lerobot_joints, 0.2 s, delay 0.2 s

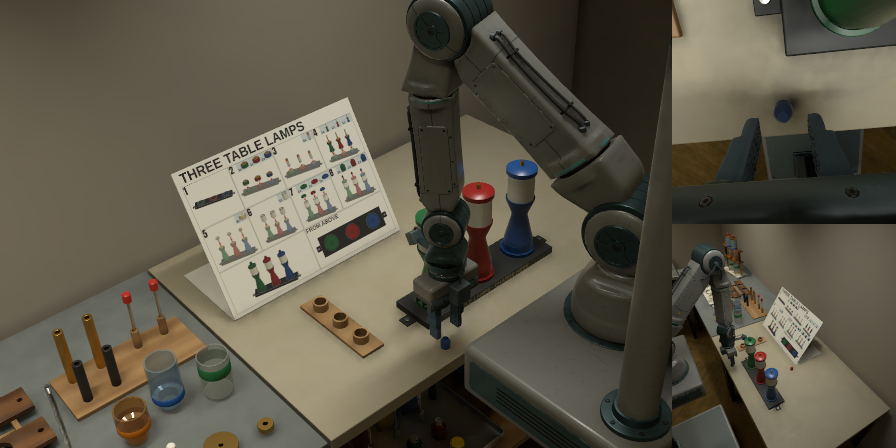R joints -16 43 -2 141 -19 -5 35, 350 78 831, 0 1 -100, -1 -100 -1, 38. Torso joints 606. Base. Camera -512 909 1899, 67 -48 -57, -62 -78 -7
{"j1.pos": -16.2, "j2.pos": 43.4, "j3.pos": -1.5, "j4.pos": 140.9, "j5.pos": -19.1, "j6.pos": -4.5, "j7.pos": 34.9, "grip.pos": 35, "t1.pos": 605.7, "forward.pos": 0.0, "left.pos": 0.0, "turn_left.pos": 0.0}

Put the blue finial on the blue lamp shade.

{"j1.pos": -17.4, "j2.pos": 47.4, "j3.pos": -2.6, "j4.pos": 139.6, "j5.pos": -18.5, "j6.pos": -7.4, "j7.pos": 34.8, "grip.pos": 35, "t1.pos": 605.7, "forward.pos": 0.1, "left.pos": 0.0, "turn_left.pos": 0.0}
